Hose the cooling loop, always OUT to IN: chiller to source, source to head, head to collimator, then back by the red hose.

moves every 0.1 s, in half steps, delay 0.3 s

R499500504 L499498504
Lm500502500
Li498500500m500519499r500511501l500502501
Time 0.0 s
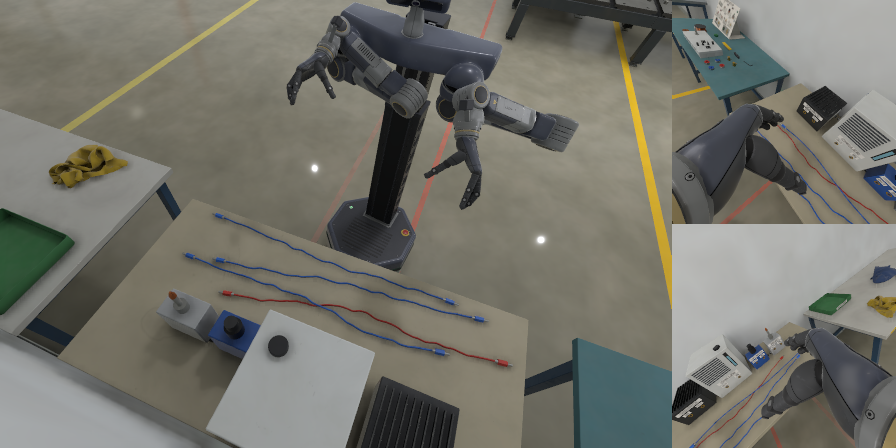C554 R490646472519551416403496476096t515488623i521606624m504606625r487607622l472604602e565656489 L578658395441568457432486572096t515512623i521394624m504394625r487393622l472396602e662649444

Li496500500m500544485r500542494l502524507
Li495500500m501556462r502564467l506554496
Li496500500m502543456r503553447l507562468
Lm502519467r502525453l504539454
Lr501504475l502513464
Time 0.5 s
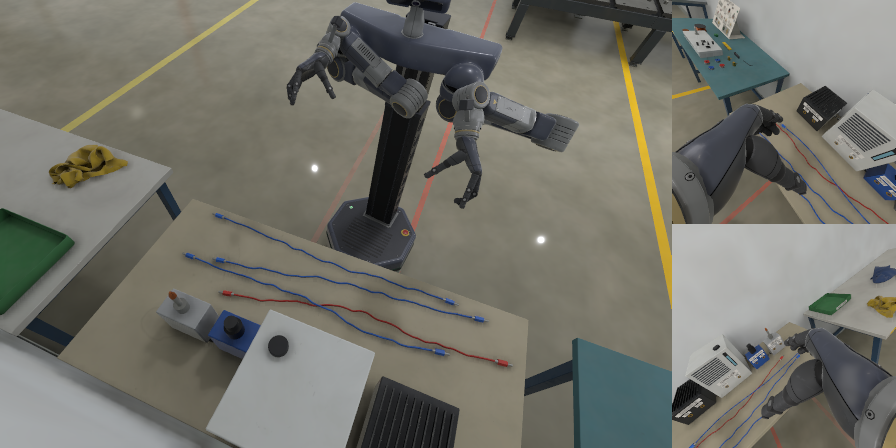C554 R490646472519551416403496476096t515488623i521606624m504606625r487607622l472604602e565656489 L578658395441568457432486572081t515512623i518394624m504437611r488435615l474421609e662649444

Lm501501493
Lm500500496r500500498
Rm500498500 Lr500500498l501500498
Ri498500500m500481499r500489501l500498501
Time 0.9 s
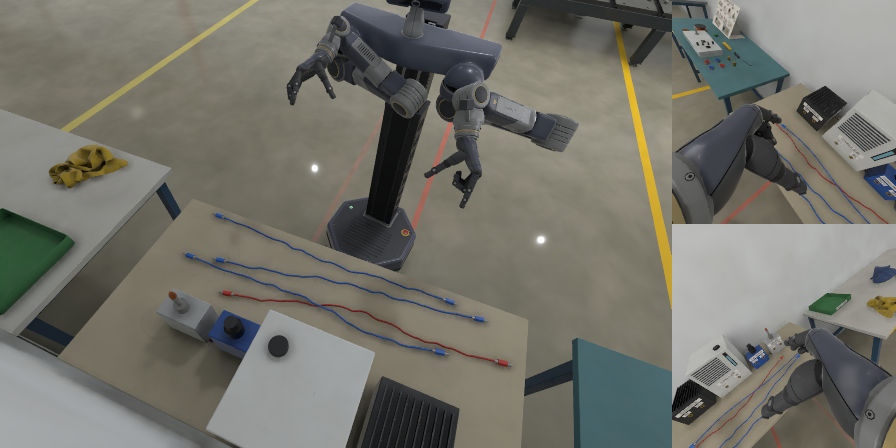C554 R490646472519551416403496476096t515488623i521606624m504606625r487607622l472604602e565656489 L578658395441568457432486572072t515512623i515395624m506456577r490460568l478461564e662649444

Ri496500500m500456485r500458494l502476507 Ll500500498
Ri495500500m502444462r502436467l506446496 Ll500500498
Rm502457456r503447447l507438468
Ri498500500m502481467r502475452l504461454
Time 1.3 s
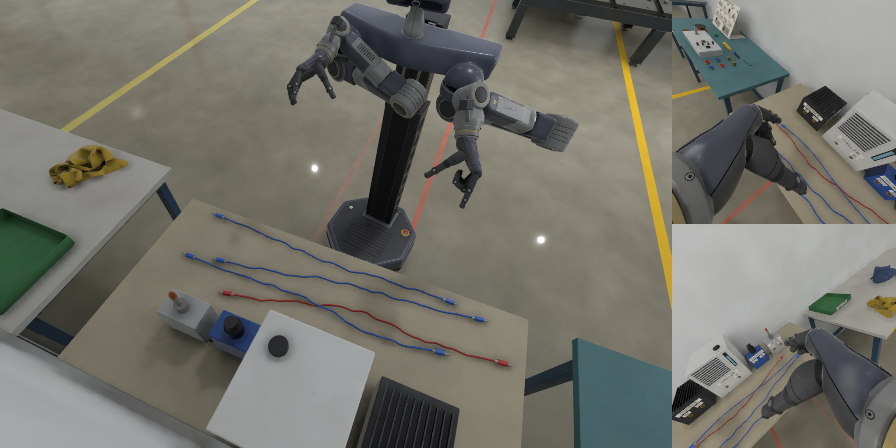C554 R490646472519551416403496476093t515488623i519606624m504586623r487592623l472599605e565656489 L578658395441568457432486572072t515512623i515395624m506456575r490460566l479461562e662649444

Rl501488464 Ll500500499
Rm500499493l501500483
Rt500501500i499499500m500500496r500500498l501500495 Lt500499500i500503501
Rt500509501i499491501l501500496 L511504506t500491502i500514502
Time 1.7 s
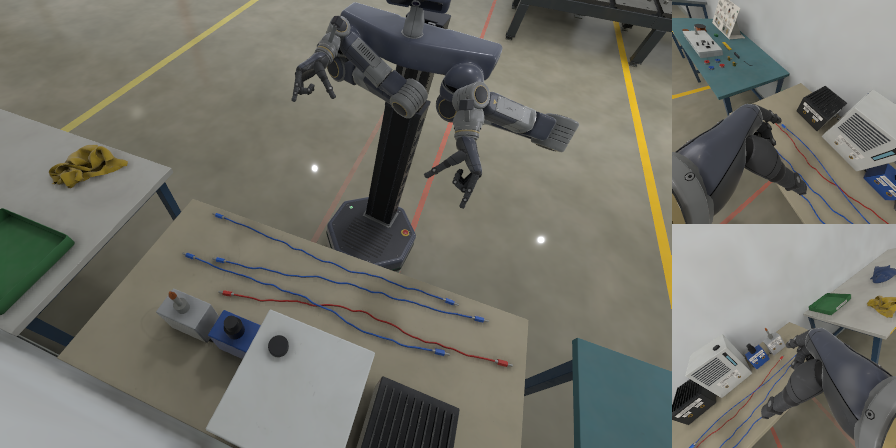C554 R490646472519551416403496476072t515488623i516605624m506544579r490540568l478539566e565656489 L579658395441568457432486572072t515512623i515395624m506456575r490460566l479461560e662649444

Rt500512501i500489501 L528514514t500489501i500516501
Rt500515501i500485501l500500499 L549528521498502498500t500485501i500514500
Rt500513500i500487500 L566538526499506494500t500488500i500510500
Rt500513500i500487500 L575546531501510488500t500489500i500513500e552564591
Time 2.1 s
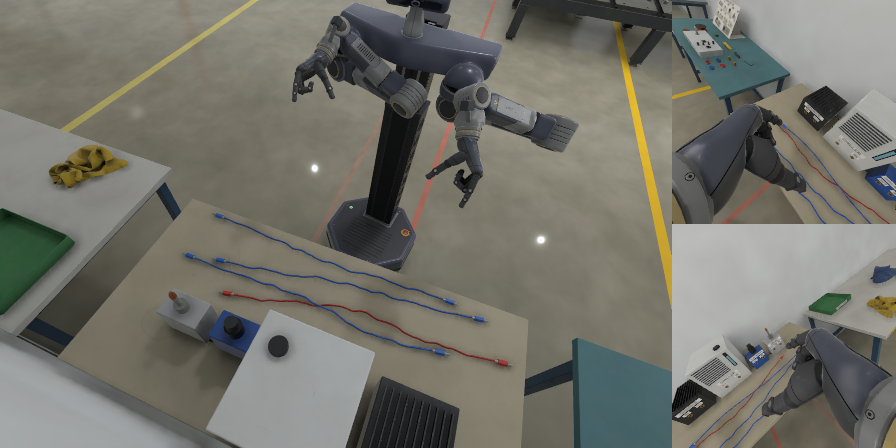C554 R490646472519551416403496476060t515495624i515597625m506544575r490540566l479539560e565656489 L581660396441568457432486572059t515505624i515407626m506456575r490460566l478461560e664651446

Rt500514500i500488500 L575554531500516482500t500488500i500513500e545574604
Rt500513500i500488500 L564554526501520478500t500488500i500512500e523594583
Rt500511500i500488500 L549548521500522473500t500490500e501600553
Rt500509500i500495500 L535542516500522471500t500491500i500505500e492584537
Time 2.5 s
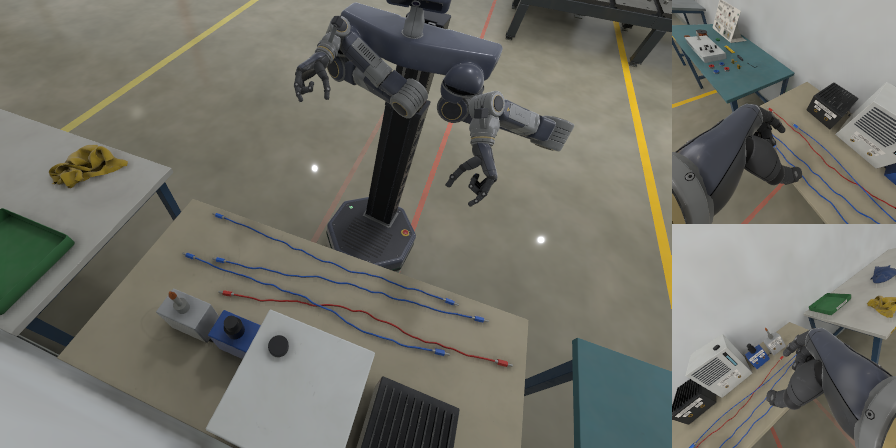C554 R490646472519551416403496475036t515511624i515581625m506544575r490540566l478539560e565656489 L597671402444573461437492577036t515491625i515422625m506456575r490460566l478461560e675666465

Rt500506500i500495500 L528538514500522471500t500491500i500504500e487566530
Rt500502500i500497500 L520534512500524471500t501492499i501512498m500500498r500499499l501500499e484552519
Ri500498500 L514532511502524472500t500498500i500502500m500500499r500499500l501500500e485544511
Rt501510498i501488498m500500498r500501498l501500498 L510528508502522472500t500492498i500508498e487536503
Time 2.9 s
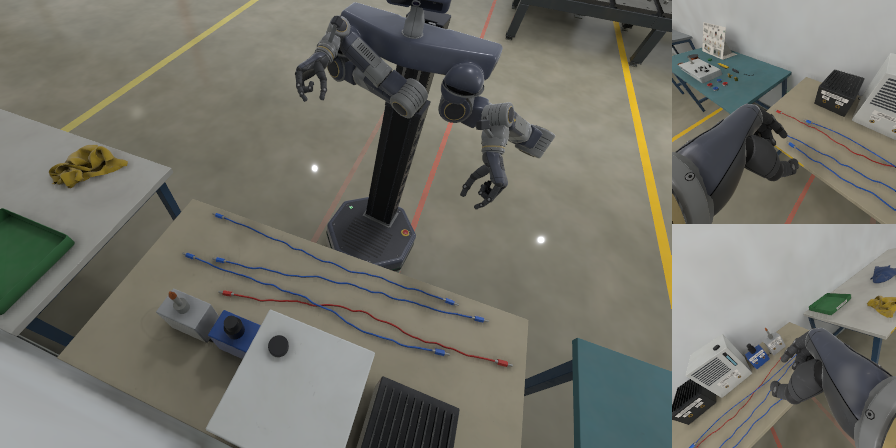C554 R490646472519551416403496476020t515523624i515572625m506544575r490540566l478539560e565656489 L607681406453583470451504587021t515479625i516430626m506456575r490460566l478461560e674685475

Rt500501500i500499500m500500499r500501500l501500500 L507526508500522471500t499500500i499496501m500500501r500500501e484532499
Rt501510498i501490498m500500498r500501498l500500499 L501526506500524473500e482530496
Rt499496501i499505501m500500501r500500501l500500501 L499524506500524473500e483528494
L499522506500522471500e489516494
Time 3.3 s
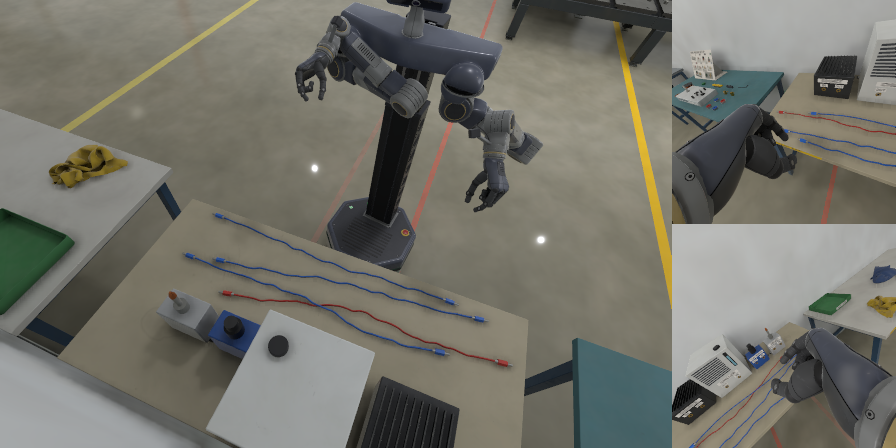C554 R490646472519551416403496476010t516529624i516563625m506544573r490540565l479539559e565656489 L610688407468592478469512594010t515472623i516437624m506456574r490460566l479461560e671694476

R499498504 L495522505500522471500
L493520505500522473500
L493520505502522474500
L491520504502524474500
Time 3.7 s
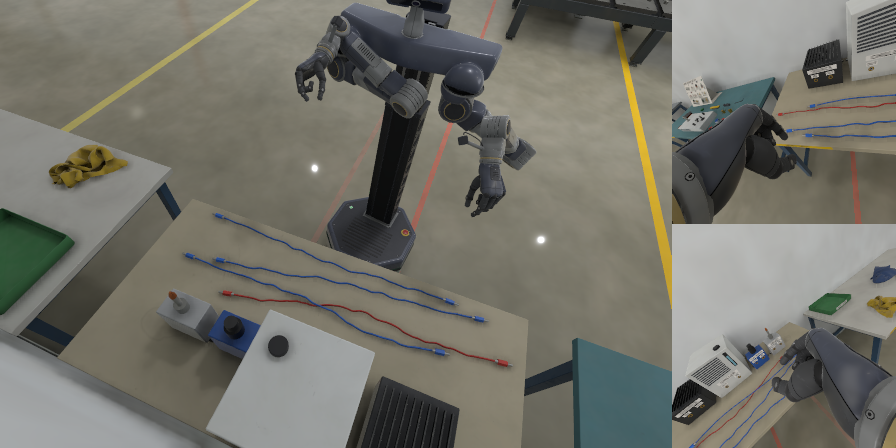C554 R490646472519551416403496476015t515526624i515568625m506544574r490540566l479539560e565656489 L610694408484597482489516598015t515474624i515432626m506456574r490460566l479461560e668697475

L489520502500524473500
L487518501500522473500
L487518503500522473500
L487518503500524473500
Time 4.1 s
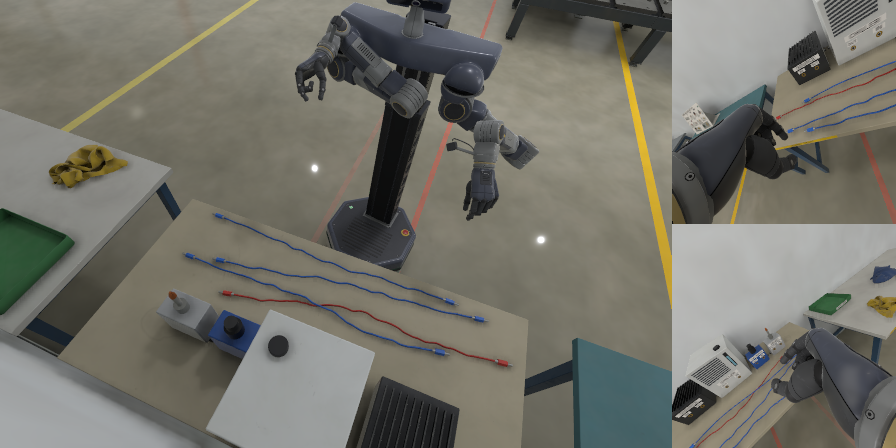C554 R490646472519551416403496476016t515525624i515568626m506544574r490540566l479539560e565656489 L609699408501599484510516598015t515474624i515432626m506456574r490460566l479461560e669695474

L485518503500524473500e506474483
L483518502500522473500
L483518502500522473500
L485516503501520476500
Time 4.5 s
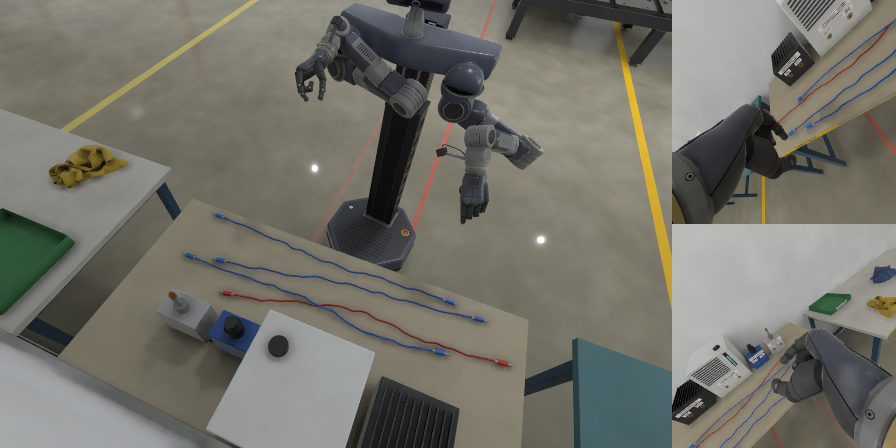C554 R490646472519551416403496476016t515525624i515568626m506544574r490540566l479539560e565656489 L607703408519597483530511595015t515474624i515432626m506456574r490460566l479461560e671690470

L487512501500518480500
L489508502499514484500
L491506502501510488500
L495504503500506492500
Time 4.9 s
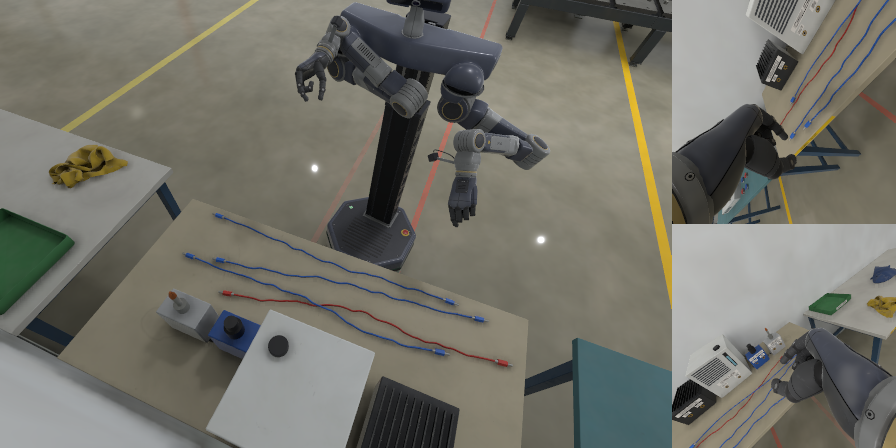C554 R490646472519551416403496476016t515525624i515568626m506544574r490540566l479539560e565656489 L605707408534592479546504589015t515474624i515432626m506456574r490460566l479461560e670686464

L497502503501504496500
L497500503500502498500
hold
hold
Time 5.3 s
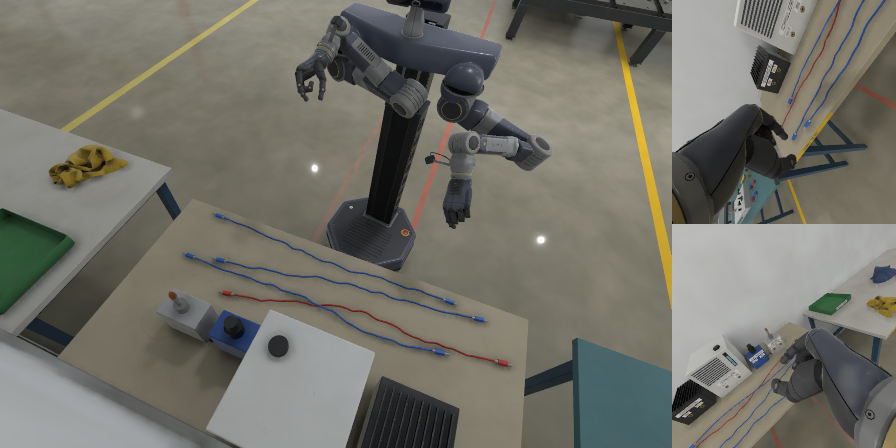C554 R490646472519551416403496476016t515525624i515568626m506544574r490540566l479539560e565656489 L604708408539589477551500586015t515474624i515432626m506456574r490460566l479461560e670684462

hold
hold
R499500506 L499498506
R498498508
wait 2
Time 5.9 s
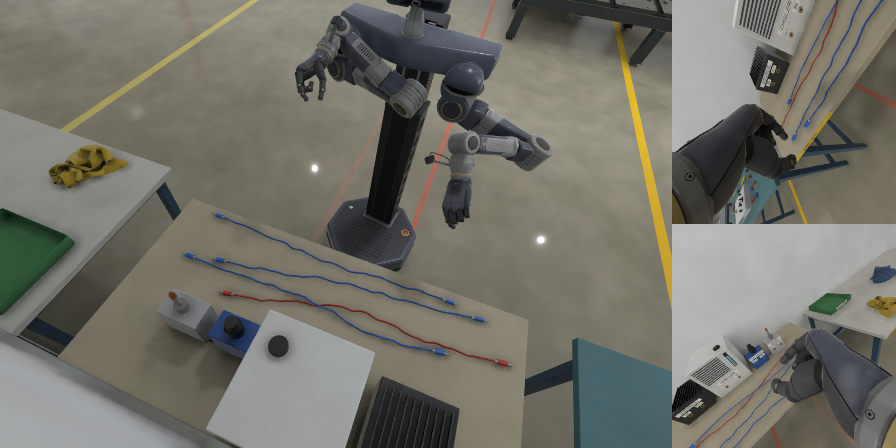C554 R490646472519551416403496476016t515525624i515568626m506544574r490540566l479539560e565656489 L604708408539589477551500586015t515474624i515432626m506456574r490460566l479461560e670684461

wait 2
R495496503498502502500
R491488504495504503500
R485480505492506507500e486506489
R481474504492508510500e475512482
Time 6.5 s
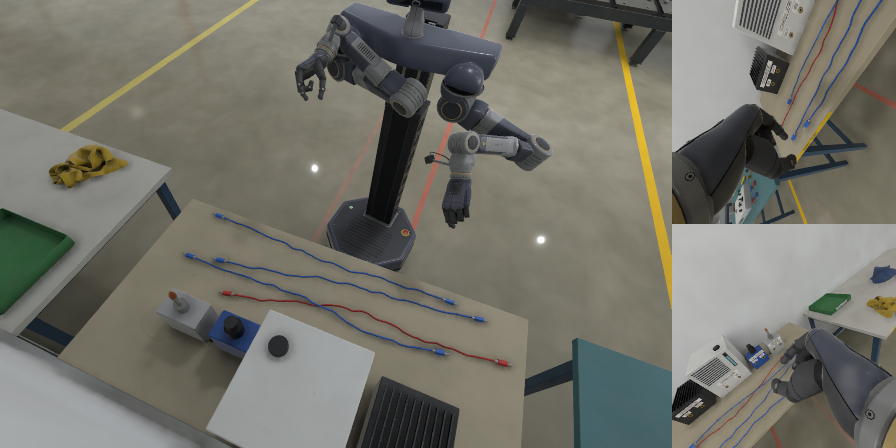C554 R490646472518550416403496476016t515525624i515568626m506544574r490540566l479539560e565656489 L604708408539589477551500586015t515474624i515432626m506456574r490460566l479461560e670684461

R476466505489510512500e472514478 L497498503
R474460509486512515500e470516477
R473454511484514517500e465520474
R475448513483514521500e459524473
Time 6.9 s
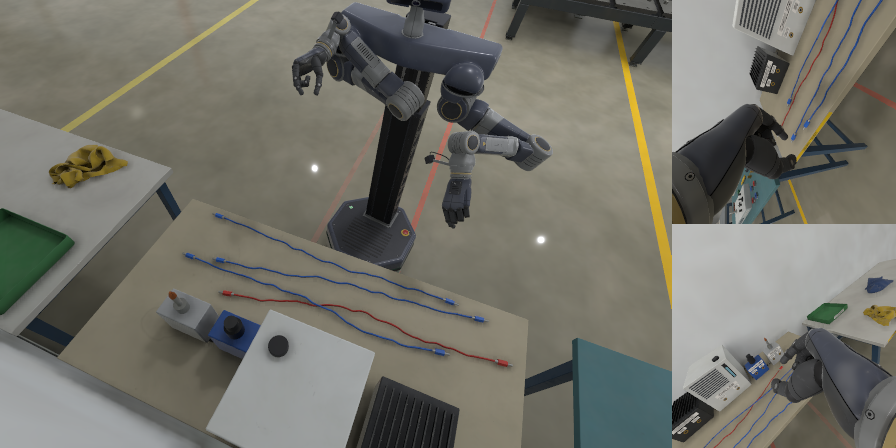C554 R485640472510546412402488482016t515525624i515568626m506544574r490540566l479539560e560658485 L603708408539589477551500586015t515474624i515432626m506456574r490460566l479461560e670684461

R474444515485514523500e453522469
R474442517486514526500e444520467
R477440520487516530500e435524470
R481442521489516532500e429530470
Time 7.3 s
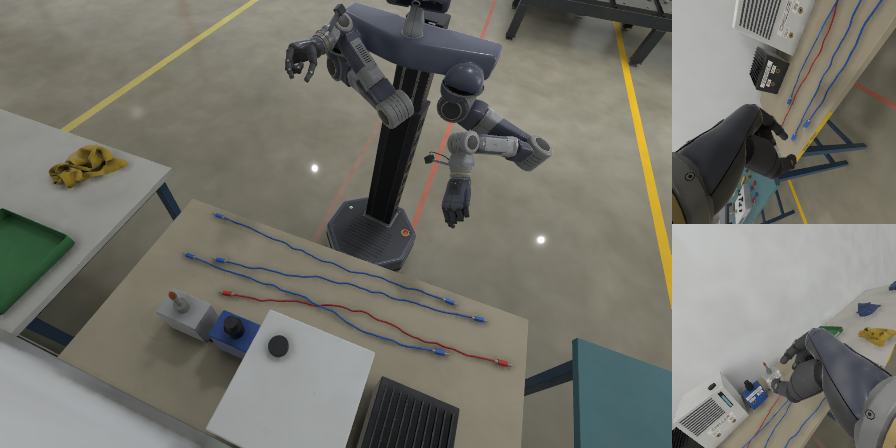C554 R479628474494536407404471495016t515525624i515568626m506544574r490540566l479539560e551661479 L603708408539589477551500586015t515474624i515432626m506456574r490460566l479461560e670684461

R486444519492516535500e425528476
R489446520496516536500e419528476
R492450519500518539500e411528485
R495456515504518540500e404532490
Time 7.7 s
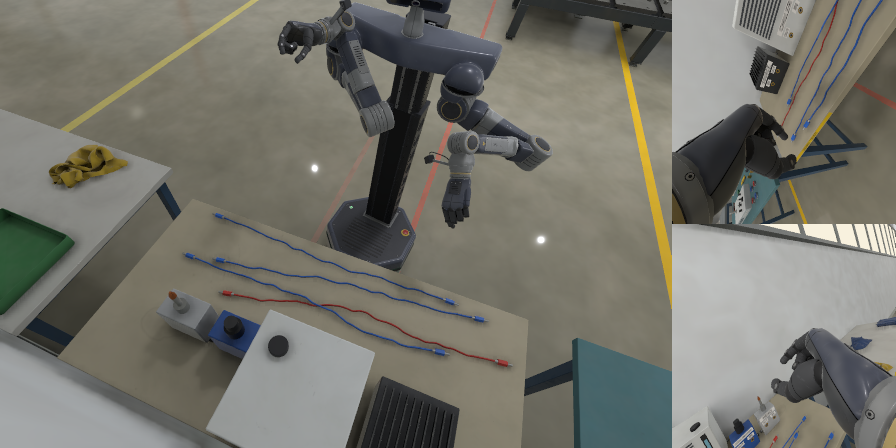C554 R474615478475526407415448509016t515525624i515568626m506544574r490540566l479539560e536666472 L603708408539589477551500586015t515474624i515432626m506456574r490460566l479461560e670684461

R499460512508518541500e400528497
R501466506514518542500e397528504
R500474498518518541500e397530513
R500484490520516539500e393532524
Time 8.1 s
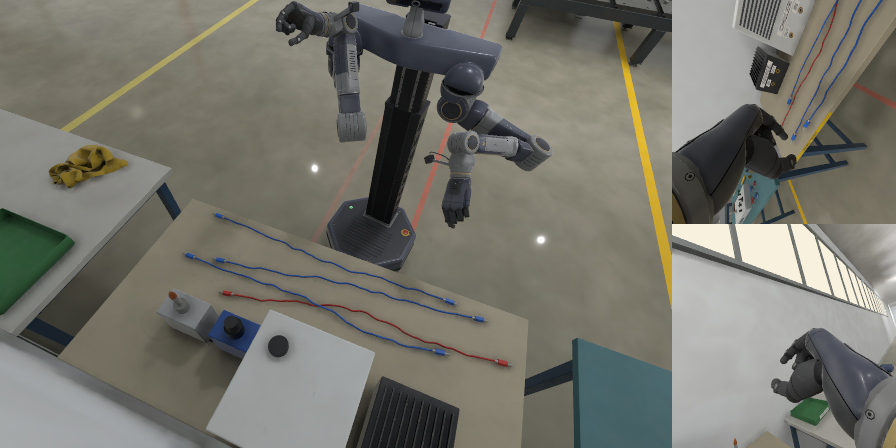C554 R473605481455518413436425517016t515525624i515568626m506544574r490540566l479539560e515672470 L603708408539589477551500586015t515474624i515432626m506456574r490460566l479461560e670684461

R498492483525516538500e392532534
R492502478529516537500e394530547
R487514475534516534500e398532554
R480526471537516528500e405530561
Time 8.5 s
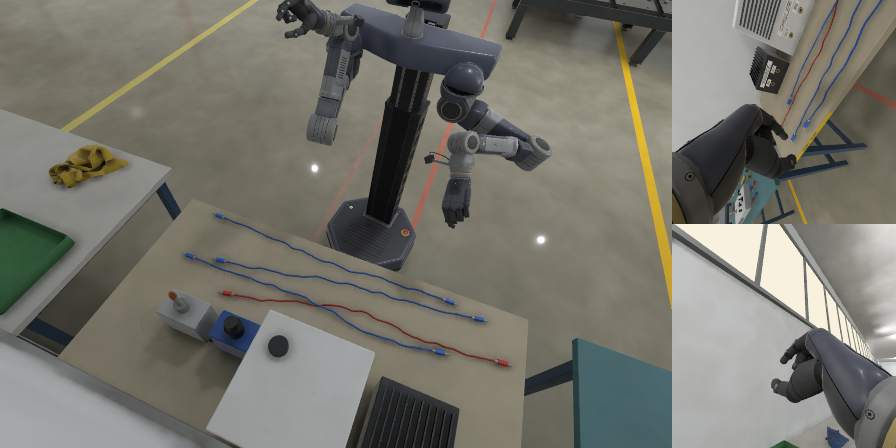C554 R472600478438516423464407510016t515525624i515568626m506544574r490540566l479539560e491678475 L603708408539589477551500586015t515474624i515432626m506456574r490460566l479461560e670684461

R472538469540514525500e411530571
R464550470542514521500e417530580
R454560474544514516500e424528588
R447570478545512512500e437530593
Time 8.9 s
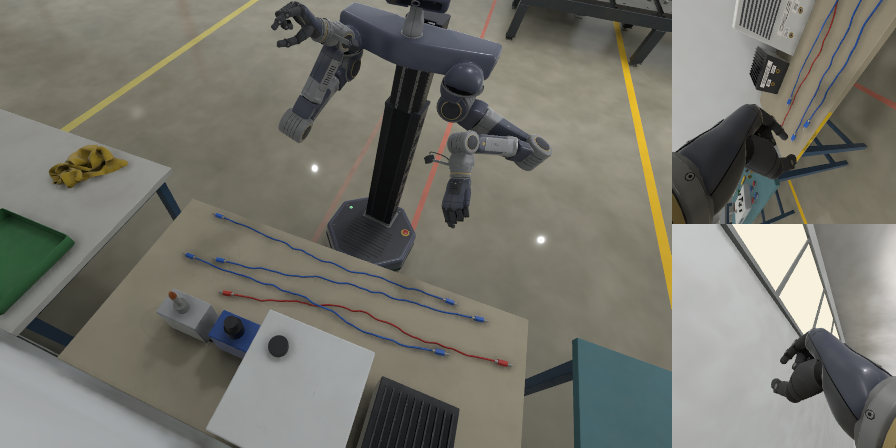C554 R467606472425520437486402485016t515525624i515568626m506544574r490540566l479539560e470684489 L603708408539589477551500586015t515474624i515432626m506456574r490460566l479461560e670684462

R444578486546512506500e442526596
R440586495545512501500e454524599
R436592505544512497500e464526601
R436598513542510493500e476524601
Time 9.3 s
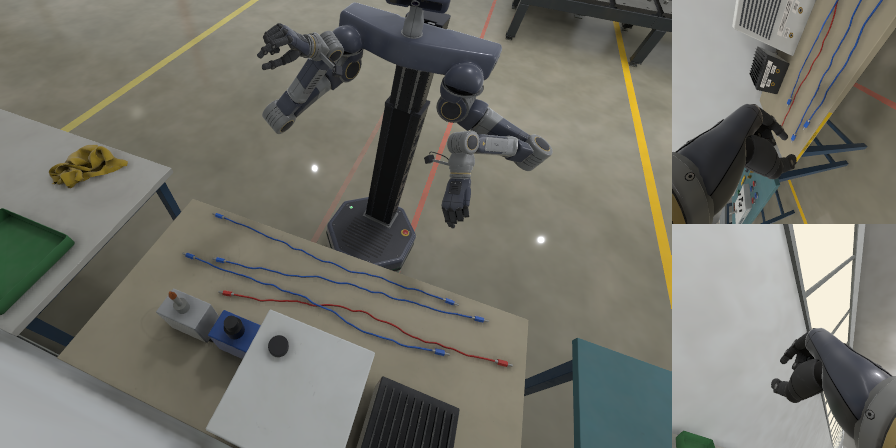C554 R456622467417532454492412454016t515525624i515568626m506544574r490540566l479539560e455690509 L603708408539589477551500586015t515474624i515432626m506456574r490460566l479461560e670684462

R438600521541510488500e485520599
R442602532540510484500e492518594
R446602540537510481500e501518592
R453598545533508479500e508518588
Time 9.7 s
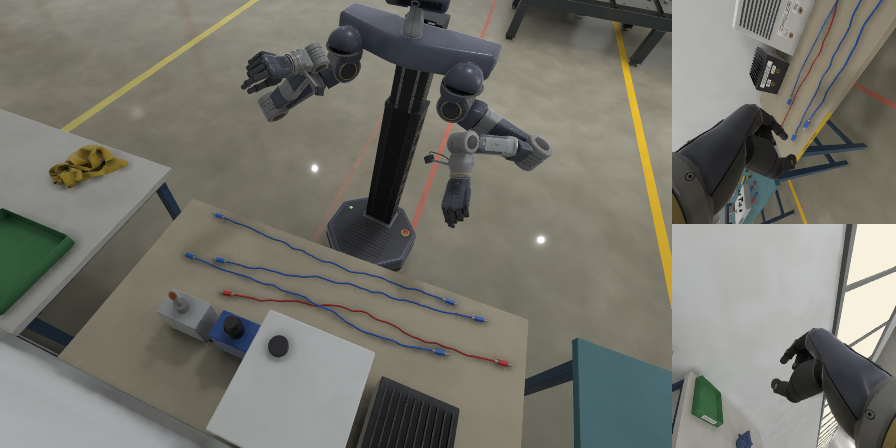C554 R442644469416547475483432429016t515525624i515568626m506544574r490540566l479539560e449696532 L603708408539589477551500586015t515474624i515432626m506456574r490460566l479461560e670684461

R461596549529508478500e513518581
R468592552525508477500e518516576
R476588554524508474500e522514570
R484582556520508474500e525512563
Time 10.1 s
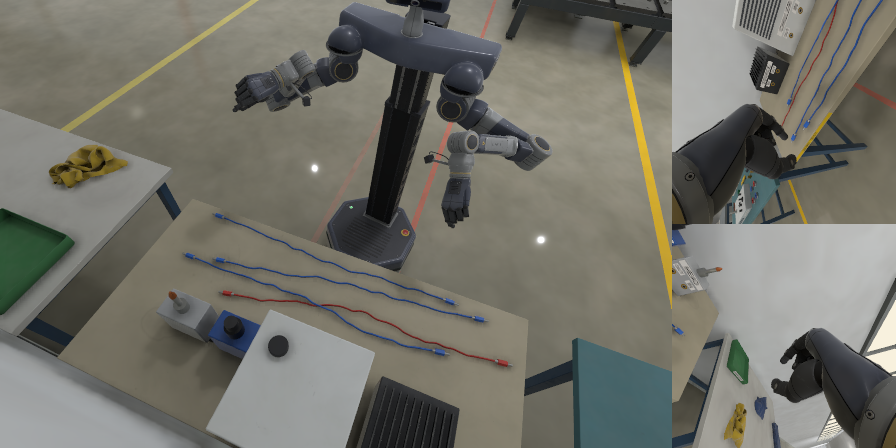C554 R431668480423564495469456416016t515525624i515568626m506544574r490540566l479539560e451700551 L603708408539589477551500586015t515474624i515432626m506456574r490460566l479461560e670684461

R491576553518508475500e525512556
R495568550515506477500e526512551
R500560547513506478500e527510545
R503554542511506480500e525510538
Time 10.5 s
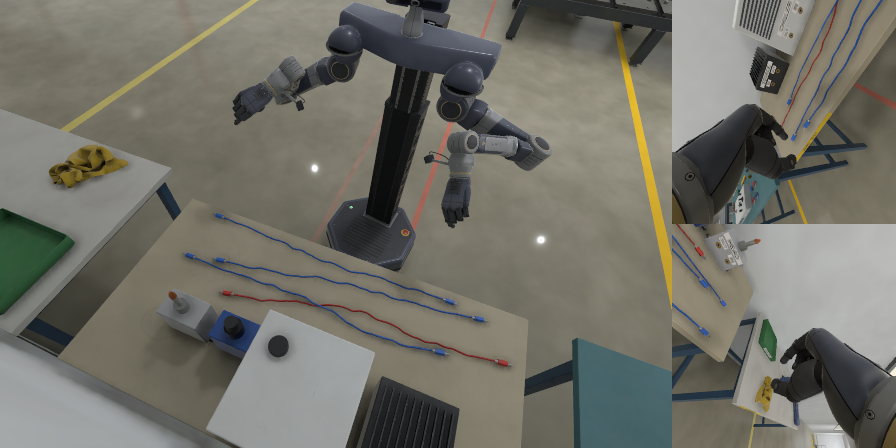C554 R428687492437577511457477412016t515525624i515568626m506544574r490540566l479539560e457703566 L603708408539589477551500586015t515474624i515432626m506456574r490460566l479461560e670684461

R506548538508504481500e525508534
R507542534506504483500e524508530
R508536528503504484500e521506525
R507528524503504486500e517504518
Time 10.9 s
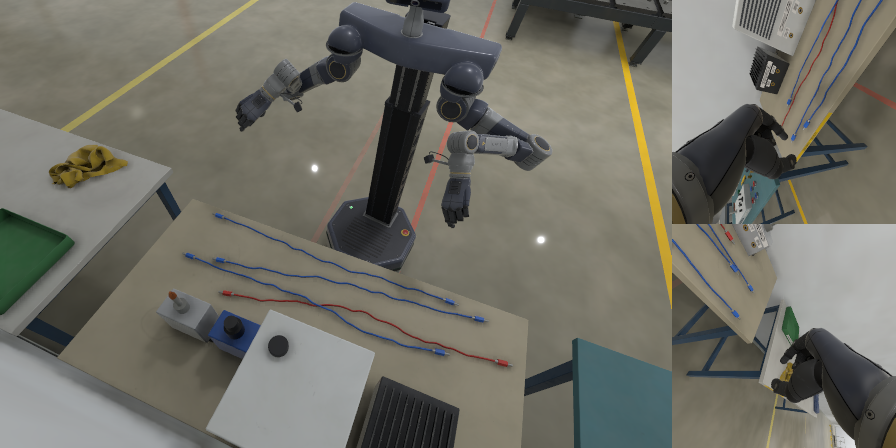C554 R428700501450584519452491413016t515525624i515568626m506544574r490540566l479539560e463706575 L603708408539589477551500586015t515474624i515432626m506456574r490460566l479461560e670684461

R506520520504502491500e512502513
R505516513502502492500e508502510
R504510509
R503504507500500498500
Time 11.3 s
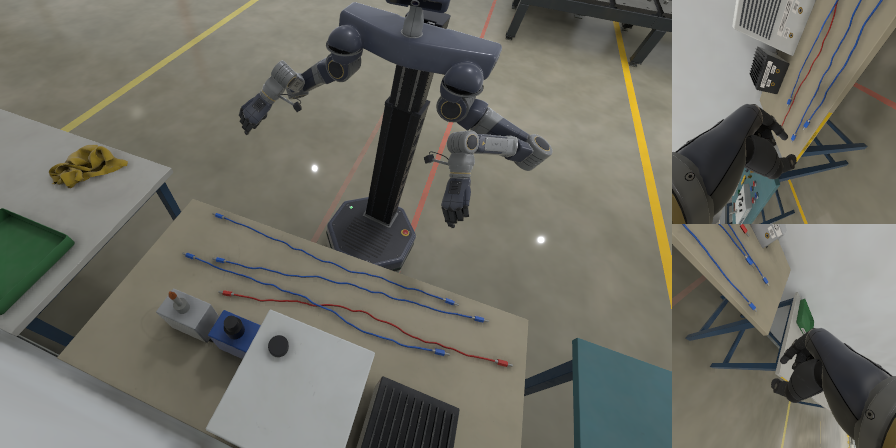C554 R430707507459588523449499414016t515525624i515568626m506544574r490540566l479539560e467707579 L603708408539589477551500586015t515474624i515432626m506456574r490460566l479461560e670684461

hold
hold
hold
hold
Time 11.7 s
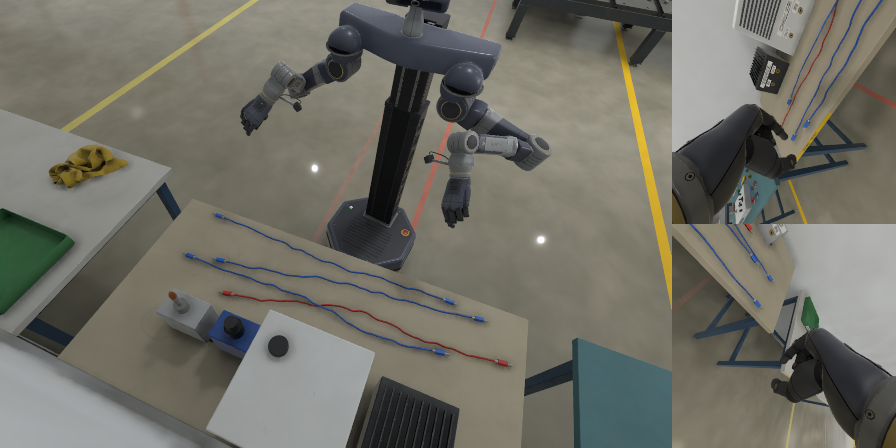C554 R431708508461589523449500414016t515525624i515568626m506544574r490540566l479539560e468707581 L603708408539589477551500586015t515474624i515432626m506456574r490460566l479461560e670684461

hold
R504498501
R504498499
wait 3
B502500501
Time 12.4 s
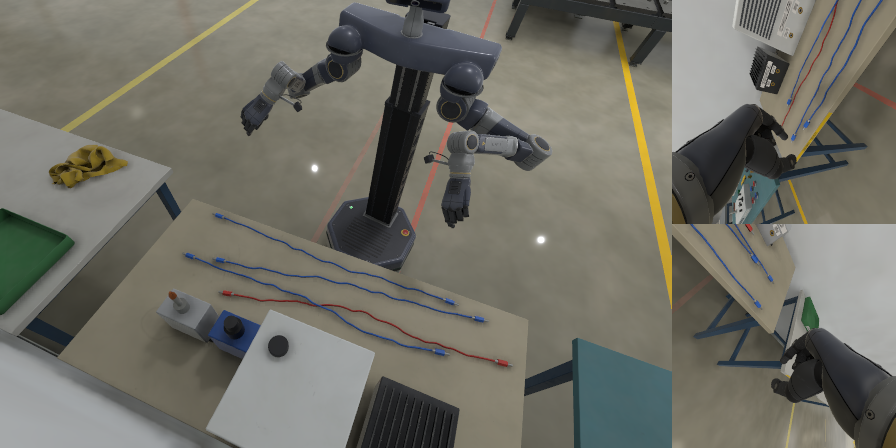C554 R431708507461589523449500414016t515525624i515568626m506544574r490540566l479539560e468707580 L603708408539589477551500586015t515474624i515432626m506456574r490460566l479461560e670684461

B510502504
B522504508
B533506513
B543508516
B550509519
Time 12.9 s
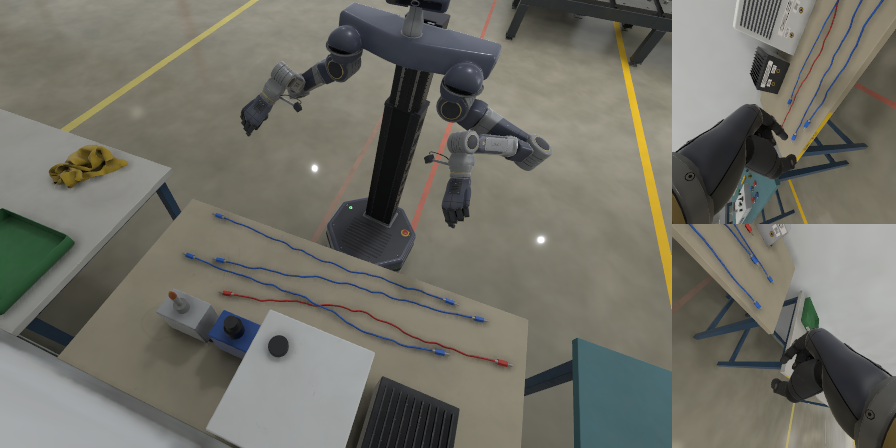C554 R431708505461589523449500414016t515525624i515568626m506544574r490540566l479539560e466707574 L603708407539589477550501586015t515474624i515432626m506456574r490460566l479461560e669684458

B553510521
B554510521
B553510520
B548509519
